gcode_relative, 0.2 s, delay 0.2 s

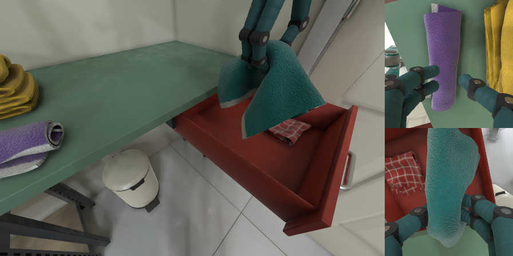R 379 -223 966, 1 -7 -100, -18 98 -7, 24, tips 0 -24 145, 12 17 146, -12 17 147. L 374 297 998, 10 2 -100, 98 15 10, 25, tips 0 22 145, 12 -20 146, -12 -20 147. Base. Head -18 45. Camera 186 -25 1041, 67 -22 -71, -31 -95 0

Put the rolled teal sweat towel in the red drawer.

T1 G91 G1 X-3.2 Y-10.2 Z-13.5 A-0.3 B0.2 C5.8 S23.1
T2 G91 G1 X0.0 Y0.0 Z0.0 A0.0 B0.0 C0.0 S24.3
